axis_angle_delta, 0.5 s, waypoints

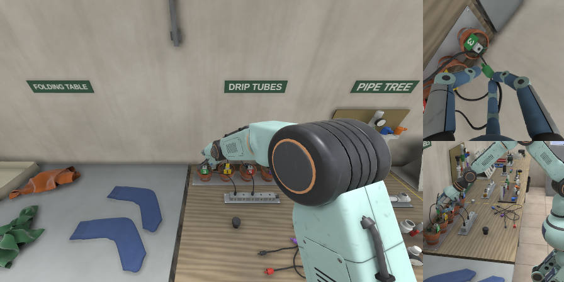R 658 221 1041, 68 24 -70, 67 19 72, 19, tips 0 -34 147, 8 2 146, -10 4 146. Base. Camera 60 210 1550, 82 0 -58, 0 -100 0

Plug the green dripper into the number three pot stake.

position: 0.9 2.4 -3.4; rotation: -0.23 -0.60 0.76 5.1; gripper: 0.4; thumb: 0.0 0.0 0.0; index: -0.6 -0.2 -0.3; middle: 0.4 0.0 -0.2
base: 0.0 0.0 0.0
